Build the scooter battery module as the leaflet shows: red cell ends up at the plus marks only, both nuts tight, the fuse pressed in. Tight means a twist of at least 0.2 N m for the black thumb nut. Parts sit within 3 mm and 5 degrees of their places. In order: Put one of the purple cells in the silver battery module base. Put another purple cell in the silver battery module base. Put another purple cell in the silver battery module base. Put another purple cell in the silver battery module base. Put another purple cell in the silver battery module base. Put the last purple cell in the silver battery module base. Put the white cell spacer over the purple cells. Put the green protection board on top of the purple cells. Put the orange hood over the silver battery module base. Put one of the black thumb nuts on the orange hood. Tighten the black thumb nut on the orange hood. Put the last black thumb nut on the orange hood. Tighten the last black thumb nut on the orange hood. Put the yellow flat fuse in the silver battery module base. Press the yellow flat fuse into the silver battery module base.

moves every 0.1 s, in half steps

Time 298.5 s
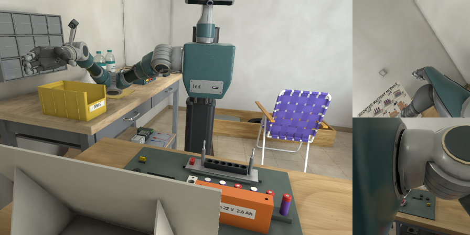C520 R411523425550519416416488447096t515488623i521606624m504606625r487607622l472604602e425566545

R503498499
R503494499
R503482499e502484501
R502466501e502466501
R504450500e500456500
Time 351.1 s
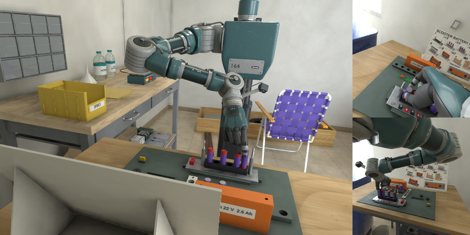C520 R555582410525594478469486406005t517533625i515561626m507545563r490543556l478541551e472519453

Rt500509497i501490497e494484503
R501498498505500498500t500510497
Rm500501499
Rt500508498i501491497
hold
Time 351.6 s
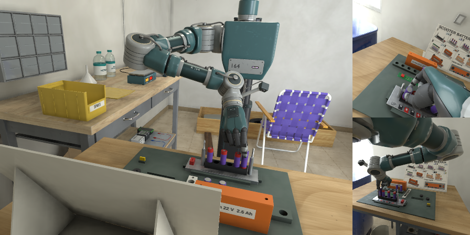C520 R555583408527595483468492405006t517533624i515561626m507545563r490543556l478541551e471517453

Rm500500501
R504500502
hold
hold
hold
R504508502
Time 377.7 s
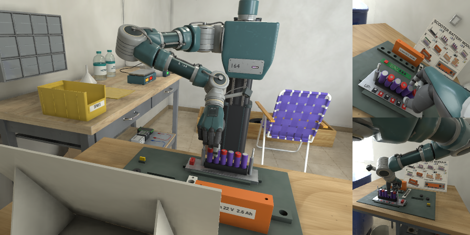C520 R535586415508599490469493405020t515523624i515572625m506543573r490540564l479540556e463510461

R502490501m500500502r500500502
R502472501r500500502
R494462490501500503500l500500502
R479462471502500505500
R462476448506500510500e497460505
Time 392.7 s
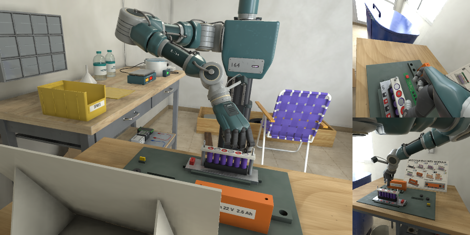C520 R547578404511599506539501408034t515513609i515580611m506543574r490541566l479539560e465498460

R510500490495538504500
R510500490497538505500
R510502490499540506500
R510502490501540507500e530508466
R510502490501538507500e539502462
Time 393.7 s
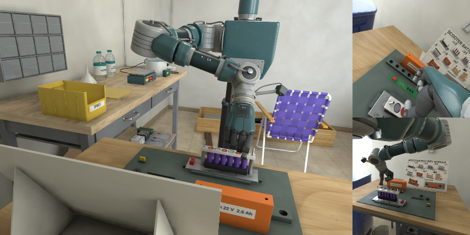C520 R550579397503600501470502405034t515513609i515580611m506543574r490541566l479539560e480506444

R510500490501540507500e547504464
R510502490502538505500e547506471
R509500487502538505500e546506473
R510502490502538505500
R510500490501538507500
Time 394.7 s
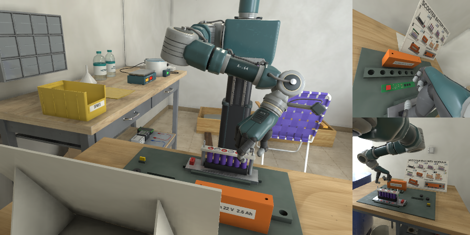C520 R554580391496600507417500444034t515513609i515580611m506543574r490541566l479539560e504510432

R508500489506538501500e538508488
R508500489504540502500e543494487
R508502489504540502500e539512491
R508498486504538500500e531536496
R506502489506538501500e533542497
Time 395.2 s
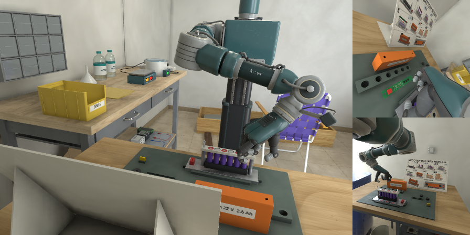C520 R556580388499599513402502480034t515513609i515580611m506543574r490541566l479539560e514514430

R506504489506538501500e539528496
R508500489505538503500e540508497
R508502489505538503500e546498495
R506504489504538502500e548492491
R506524489504536500500e547506498
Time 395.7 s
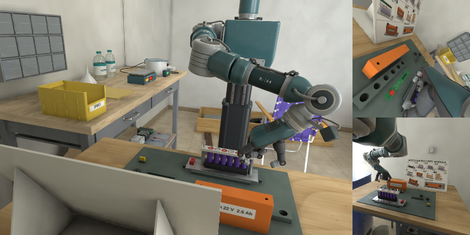C520 R557581385503598518401500515034t515513609i515580611m506543574r490541566l479539560e524517429

R505556491504532500500e553534503
R505576496504522500500
R501572498500512500500
R502550501e522540510
R499522502
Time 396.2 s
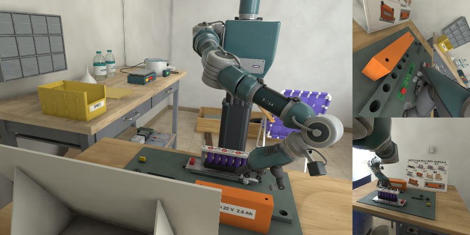C520 R558596383507598520405500532034t515513609i515580611m506543574r490541566l479539560e534526431

R501504503
hold
hold
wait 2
R498498504
hold
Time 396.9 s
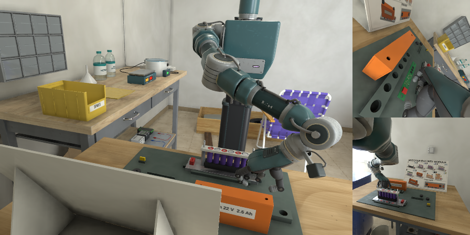C520 R558597383507598520405500532034t515513609i515580611m506543574r490541566l479539560e534527431

hold
hold
R499502502t501504498i501498497
R499504502t502509497i502492497
R501506503500498500500t502512498i502489498
R501506503t500504499i500497499
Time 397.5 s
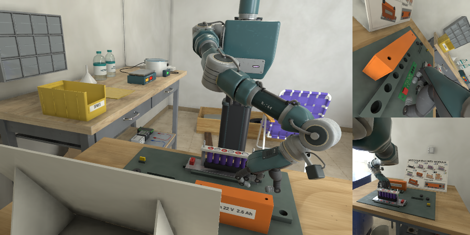C520 R558598383506598520405500531020t517523607i517571608m506543574r490541566l479539560e534528431

R500512504t501509497i501492496m500500498r500500498l500500498
R500520504t500499500i500497500m500501500r500499500l501500500
R501528503t500499500m500500501
R501530503t501500501i500500502m500500501r500500501l500500501
R501518503t501507498i501492497m500500499r500501499l500500499
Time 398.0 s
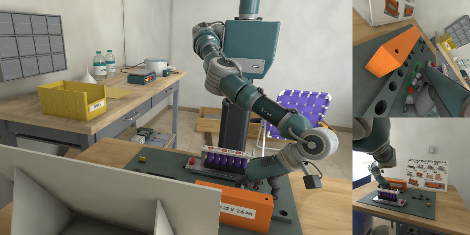C520 R558604383506598520405500531016t517525606i517568608m506544574r490540566l479539560e537531432

Rt500501500i500499500m500500499r500501500l499500500
Rt500500501m500500501l500500501
Rm500500501r500500501l500500501
Rt500501501i500498501
Rt500505500i500495501
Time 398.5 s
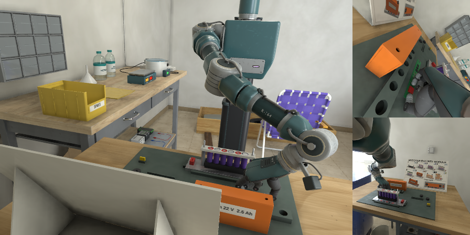C520 R558605383506598520405500531013t517527607i517566608m506544574r490540566l478539560e537531432

hold
Rt500504500i501494500
Rt500502500i501494500
Ri501494499
Rt500498499i500499499
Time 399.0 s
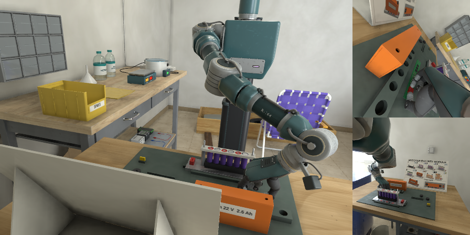C520 R558604383506598520405500531005t517531607i518559609m506543574r490540566l478539560e537531432

Rt500501498i500498498m500500499r500500498l501500499
Rt501504497i501497497m500500497r500500497l501500497
Rt501504498i501497498
Rt501504499i501495499m500500497r500500497l501500497
Rt500503499i501494498m500500497r500500497l501500497
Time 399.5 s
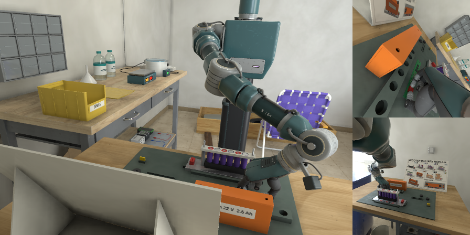C520 R558604383506598520405500531004t518532606i519559608m506544571r490540563l479539557e537531432

R499490502m500500497
R499480502m500500497r500500497l500500498
R501472503
R501464503m500500497r499500497l500500498
R501438503
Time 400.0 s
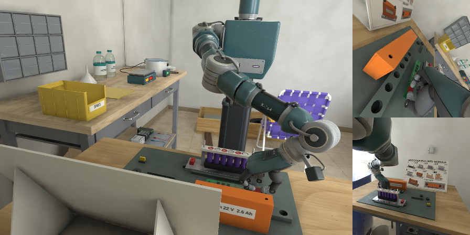C520 R558598383506598520405500531004t518532607i519559608m506544566r490540558l479539553e534529431

R500414504500496500500m500500497r500501498l500501498e472448485
R496412507499486502500e464434487
R491426513499474502500e457438491
R489454517500466500500m500501499r499501499l500501499e456458497
R489478517498462499500e456474502
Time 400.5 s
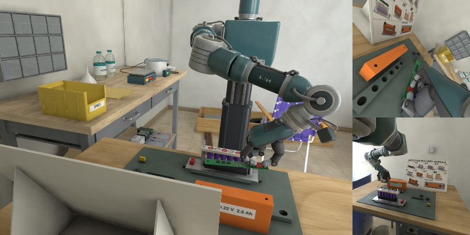C520 R556580385502598519401500511004t518532607i519559608m506544564r490541557l479541551e524515429

R492492516497462501500e461488504
R491496518497462501500m500501499r500502499l500501500e460502506
R491494518497462501500e460502508
R489494517497462501500
R490494515497460501500
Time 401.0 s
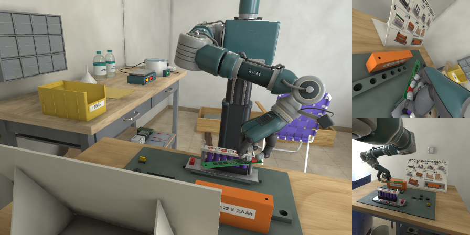C520 R553579389495599516403499476005t518532607i519559608m506545562r490543556l478542551e513513430

R490496515497460501500
R491496518497462501500
R491496518497462501500
R491494518497462501500
R489494517497462501500e461478513
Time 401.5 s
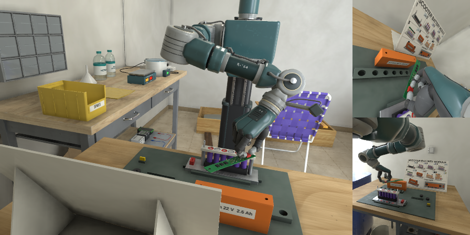C520 R550578393490599510417498444005t518532607i519559608m506545562r490543556l478542551e503509433

R489496517498462499500e458476516
R490494515498460499500e459478517
R491494518498460499500e458484519
R491494518498462499500e456482522
R489496517497462496500e456482524
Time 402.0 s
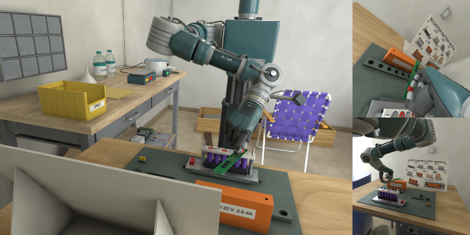C520 R547577396489599505439497421005t518532607i519559608m506545562r490543556l478542551e492503437

R489496517497462496500
R490492515499462497500
R491498518499462497500
R490494515497460496500
R489496517497460496500
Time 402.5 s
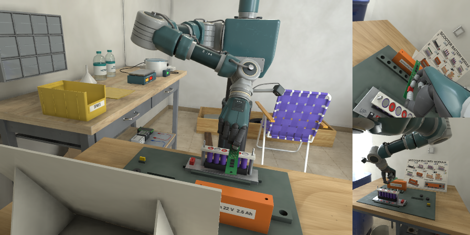C520 R543575400491600499474497404005t518533607i519559608m506545562r490543556l478542551e480500445

R489494517498462499500
R489494517498462499500e458484541
R490494515499462497500e459482544
R489496517499462497500
R489494517497462496500
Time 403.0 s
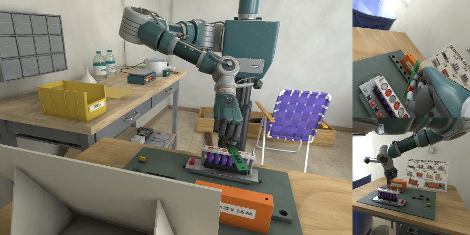C520 R540574404493600496505496400005t518533607i519559608m506545562r490543556l478542551e469497455

R490494515497460496500
R490494515500460496500
R490496515502462496500
R490494515502462496500e476476541
R490496515502462496500e484468534
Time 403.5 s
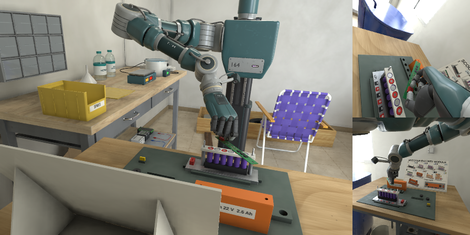C520 R536573407498600494542495410005t518533607i519559608m506545562r490543556l478542551e460493467

R488494514502462496500e487470534
R489496517501462498500t500501499i500496498m500499501r500500501e485484533
R489494517501460498500t500500499i500497498m500499503r500499502l501499501e486492531
R490494515502460496500m500499504r500499503l501499502e489494526
R491494513502460496500r500499503l501499503e488502523
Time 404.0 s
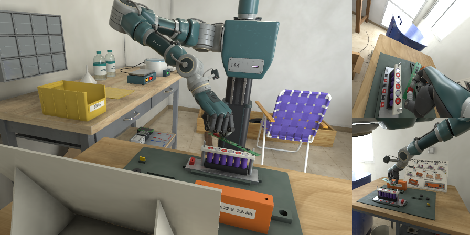C520 R533572411503600496571495429005t518532606i518559608m506544566r490542558l479541553e456489475

R491494513501460498500m500500502e486520522
R490496515501460498500e482534525
R491498518502460496500e484540521
R491494518502460496500
R492498516502462496500
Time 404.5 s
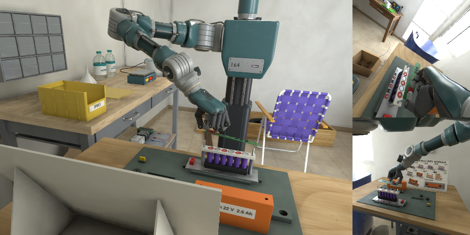C520 R530571415506600498591493458005t518532606i518559608m506544567r490542560l479541554e453496480

R493514512501472498500
R498528508501482498500
R500524504
R504510502500496500500
hold
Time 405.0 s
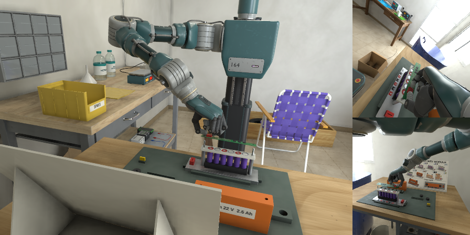C520 R529575416508600499595493469005t518532606i518559608m506544567r490542560l479541554e452502480

hold
hold
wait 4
R504502500508498498500
R504506497517496493500
R505508496521494491500
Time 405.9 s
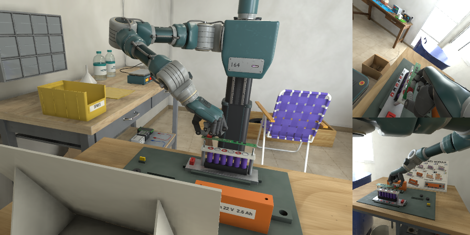C520 R529576416510599506595493470005t518532606i518559608m506544567r490542560l479541554e453503478

R505504496518494492500
R504502500
R504500502
hold
hold
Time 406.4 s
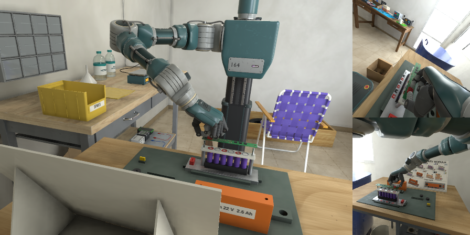C520 R529576416513598514596491472005t518532606i518559608m506544567r490542560l479541554e454506475

R502506501503500499500
R500514500504500500500e503502490
R502516501
R503512499
hold
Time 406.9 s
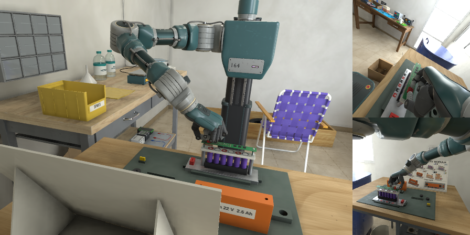C520 R529580416513598516596492472005t518532606i518559608m506544567r490542560l479541554e455506474

hold
hold
Ri500498499
Rt501500500i500499500
Rt500499500i500501500
Rt500498500i500502500
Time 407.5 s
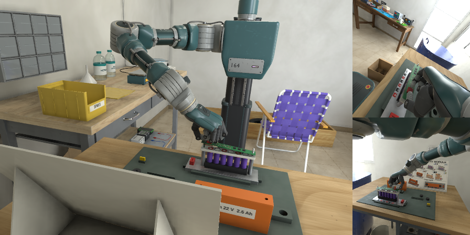C520 R529580416513598516596492472005t519532606i518559608m506544567r490542560l479541554e455506474

Rt499495501i499506500m500500502r500500501l500500501
Rt499494500i499508500m500499504r500500502
Rt499497500m500499505l500500503
Rm500500504r500500502l500500502
Rm500500503r500500502
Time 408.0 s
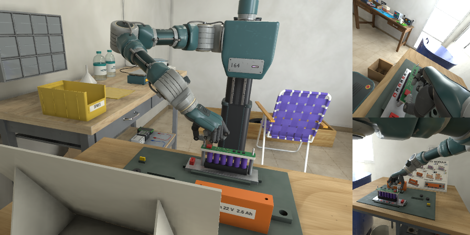C520 R529580416513598516596492472014t517526607i517567608m506543572r490542562l478541556e455506474

Rr500500502l500500502
Rr500500502
Rm500500501
R504490502r500499501l500499501
R504474502r500499501
R502460496500504500500
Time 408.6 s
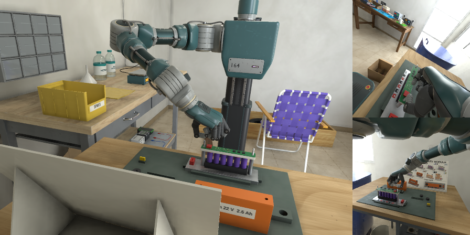C520 R529576416513598516596492472014t517526607i517567608m506543574r490541565l478540559e455505474

R503458486502512501500r500499501l501499500
R504466475504522502500
R507482465504530505500e507476488
R506496458506534506500e509478482
R507500456504536505500e514476478
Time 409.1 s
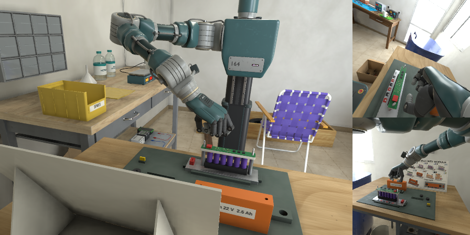C520 R530571407514598517586496450014t517526607i517568608m506543574r490540566l479539559e456500472

R505500457504538505500
R505496457504538505500
R506498458504536505500
R506500458504536505500
R506498458504536505500
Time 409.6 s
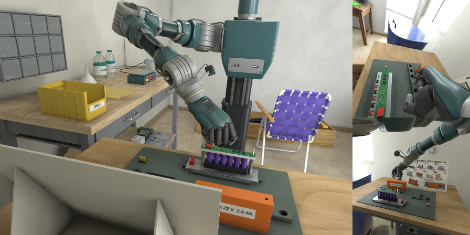C520 R531571396516597516565502424014t517526607i517568608m506543574r490540566l479539559e461492466

R506498458506536506500
R506498460506536506500e527476471
R505498457505538503500e523488474
R505498457504538500500e522494476
R506498458504536500500e522496476
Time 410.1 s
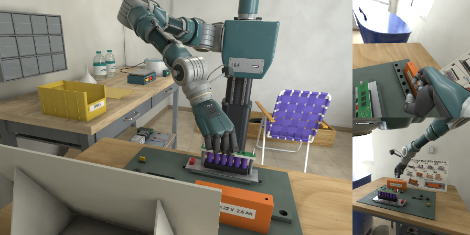C520 R532571385519597516540507409014t517526607i517568608m506543574r490540566l479539559e468486459

R506498458506536501500e523502474
R506500458507538499500e520510475
R505500457507538499500e523508474
R506498460507536499500e531496471
R506498460504536500500e534494470
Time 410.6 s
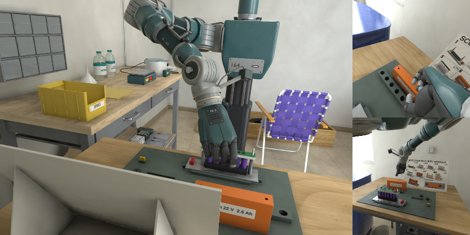C520 R533570374525596515508514401014t517526607i517568608m506543574r490540566l479539559e475486452

R506498460504536500500e528508472
R506498458507538499500e526518473
R506500460507538499500e532514470
R504510466504530500500e533508472
R504528480502518501500
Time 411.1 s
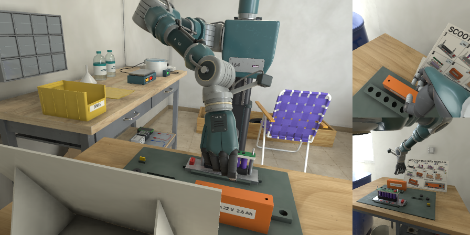C520 R534572363530595512476520405014t517526607i517568608m506543574r490540566l479539559e483488445

R503532490502510501500
R502518496
hold
hold
hold
Rt500499501i500501502m500500501
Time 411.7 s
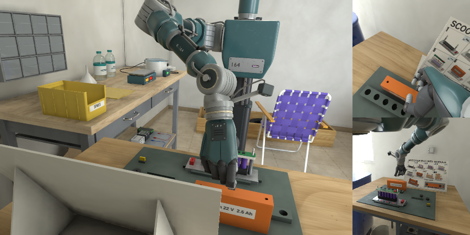C520 R534575362530595512473520406014t517526607i517568608m506543574r490540566l479539559e485490443

Rt501494508i499509510m499501511
Rt500480517i501523517m498515535
Rt499470516i503532513m499537546
Rt500470508i506526505m501557537
Rt498481500i506513499m502542517
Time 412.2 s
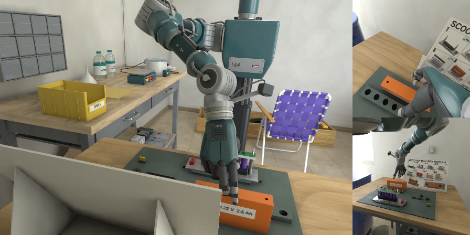C520 R534575362530595512473520406087t517493625i521603625m505588626r490540566l479539559e485490443

Rt498491498i504505499m502527502
Rm500512499
Rm500507499
Rt499506501i500497501m500497500
R503504504t500512501i500490501m500489500
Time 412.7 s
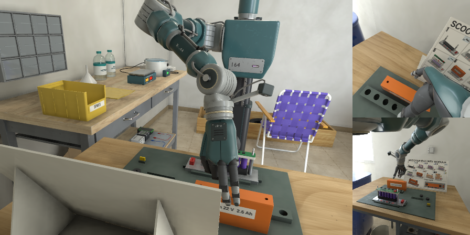C520 R534575362530595512473520406096t515492624i524604625m506603625r490540566l479539559e485490443

R503510504t500515501i500488501m500488500
R501516503t500512500i500489500m500489500
R502516501t500512500i500490500m500488500
R504514502t500506500i500489500m500489500
R504514502t500506500m500495500
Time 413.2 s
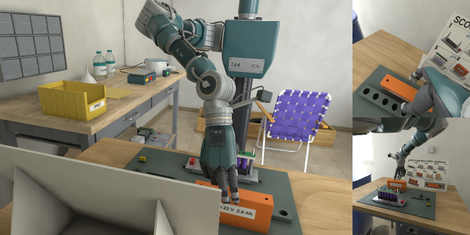C520 R534579362530595512473520406060t515509624i524584626m506584625r490540566l479539559e485492443

R503520504i500497500m500496500
R503526504t500504500
R502530501t501516498i500494499m500491498r500500498l500501498e496536498
R502530501t500503500i500498500m500498500r499500500l500501500e497540496
R501520503t500496500m500502500r500500501l500500501
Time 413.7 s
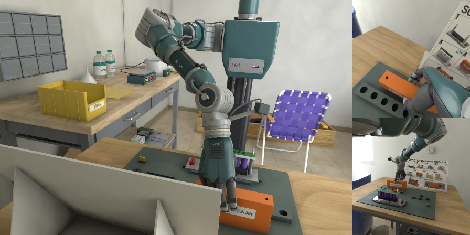C520 R534586362530595512473520406042t516521624i524579625m506577624r490540565l479540558e485499442

Ri500502500
Rm500502500
hold
Rt500504500i500497500m500497500
Rt500506500i500495500m500495500
Ri500495500m500495500
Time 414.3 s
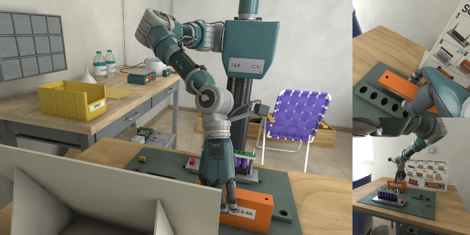C520 R534587362530595512473520406048t515515624i524578625m506579625r490540566l479539560e484499442

Rt500504500i500495500m500495500
Rt500504500i500495500m500495500
Ri500495500m500495500
Rt500504500i500495500m500495500
Rt500504500i500495500m500495500
